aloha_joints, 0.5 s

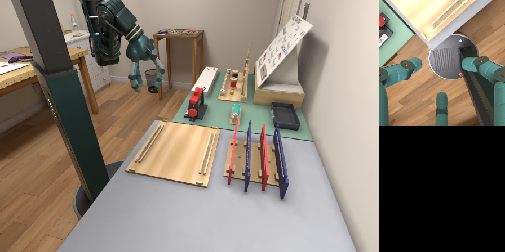R joints 100 10 127 38 -111 139, 86 -335 169, 0 0 -100, -80 60 0, 66, tips 0 -41 152, 36 21 152, -36 21 152. Torso joints 778. Base. Camera -272 -967 454, 56 62 -55, 74 -67 0
[1.739, 0.173, 2.217, 0.660, -1.943, 2.428, 0.45, 0.000, -0.041, 0.152, 0.036, 0.021, 0.152, -0.036, 0.021, 0.152, 0.778, 0.000, 0.000, 0.000]

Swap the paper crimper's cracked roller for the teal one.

[1.723, 0.173, 2.221, 0.648, -1.940, 2.437, 0.45, 0.000, -0.041, 0.153, 0.036, 0.020, 0.152, -0.036, 0.020, 0.152, 0.778, 0.019, 0.000, -0.002]
